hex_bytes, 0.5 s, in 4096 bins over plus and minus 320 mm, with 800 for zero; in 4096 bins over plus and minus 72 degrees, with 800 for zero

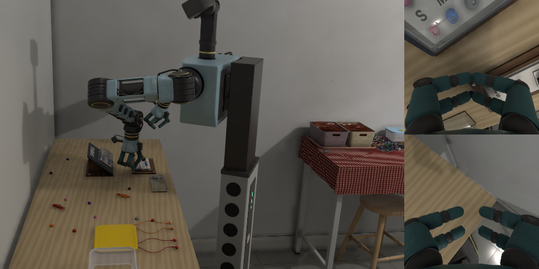R -200 682 2360, -32 91 28, 66 0 75, 21, tips 19 -19 109, 19 18 109, -19 18 109, -19 -18 109. L -257 745 1942, -3 100 1, 38 0 93, 0, tips 19 7 108, 19 -7 108, -19 -9 109, -19 9 109. Base. Camera 765, 2 29 96, 100 -6 0

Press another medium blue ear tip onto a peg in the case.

800800800800800800CFD8008008008008008008008008008008008008338F87EF800800800FFF800800800800800800800800800800800800800800800
